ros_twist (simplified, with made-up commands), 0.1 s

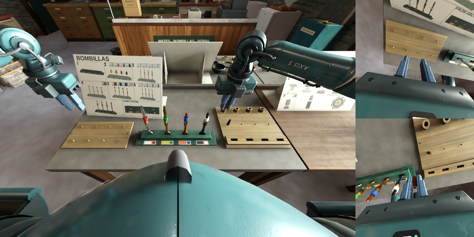R 441 -186 174, 1 0 -100, 0 -100 0, 12. L 421 377 190, 0 0 -100, 1 -100 0, 30. Base. Head 0 50. Camera 106 0 496, 64 0 -77, 0 -100 0

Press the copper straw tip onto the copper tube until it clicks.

right_twist: {linear: {x: -0.050, y: 0.220, z: 0.080}, angular: {x: 0.00, y: 0.00, z: 0.00}}
right_gripper: {position: 0.000}
left_twist: {linear: {x: 0.000, y: 0.000, z: 0.000}, angular: {x: 0.00, y: 0.00, z: 0.00}}
left_gripper: {position: 0.030}
cmd_vel: {linear: {x: 0.000, y: 0.000}, angular: {z: 0.00}}
head: {pan: 0.00, tilt: 0.00}
